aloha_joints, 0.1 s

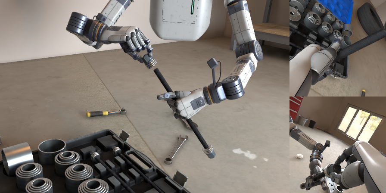R joints 24 30 -7 91 104 -83 -54, 421 -91 417, -6 63 -77, 24 76 61, 8, tips 15 33 124, 16 66 125, 7 45 63, -10 43 56, -22 41 51. L joints 22 21 -33 71 95 -68 10, 380 -20 265, -60 -76 -25, -78 50 38, 0, tips 64 -96 79, 22 -42 57, 5 -43 52, -12 -42 49, -29 -44 59. Torso joints 27. Camera 1288 18 643, -92 -11 -38, -13 99 4
[0.389, 0.359, -0.570, 1.233, 1.659, -1.182, 0.180, 0.00, 0.064, -0.096, 0.079, 0.022, -0.042, 0.057, 0.005, -0.043, 0.052, -0.012, -0.042, 0.049, -0.029, -0.044, 0.059, 0.425, 0.526, -0.130, 1.595, 1.823, -1.453, -0.946, 0.08, 0.015, 0.033, 0.124, 0.016, 0.066, 0.125, 0.007, 0.045, 0.063, -0.010, 0.043, 0.056, -0.022, 0.041, 0.051, 0.027]

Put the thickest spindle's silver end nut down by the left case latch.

[0.394, 0.367, -0.577, 1.252, 1.642, -1.175, 0.200, 0.00, 0.065, -0.096, 0.080, 0.022, -0.044, 0.057, 0.005, -0.045, 0.052, -0.012, -0.043, 0.048, -0.029, -0.045, 0.057, 0.313, 0.598, -0.084, 1.669, 1.790, -1.425, -0.935, 0.00, 0.018, 0.052, 0.118, 0.018, 0.048, 0.120, 0.007, 0.045, 0.062, -0.010, 0.043, 0.056, -0.021, 0.041, 0.051, 0.027]
